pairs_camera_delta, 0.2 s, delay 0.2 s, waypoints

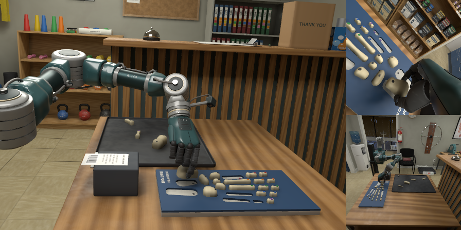R 33 144 867, -12 97 23, 30 25 -92, 20, tips 16 22 124, 15 71 125, 7 44 66, -10 41 60, -21 41 54. Base. Camera 413, 6 -97 -26

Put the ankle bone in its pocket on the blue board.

position x=-3 y=+15 z=+4 rotation rx=+0.6 ry=+0.7 rz=-0.6 grip=-14 thumb thumb_x=-1 thumb_y=+4 thumb_z=-1 index index_x=+1 index_y=-5 index_z=-1 middle middle_x=+0 middle_y=+0 middle_z=+0 ring ring_x=+0 ring_y=+0 ring_z=+1 little little_x=+0 little_y=+0 little_z=+0 | base forward=+1 left=+0 turn_left=+0.0
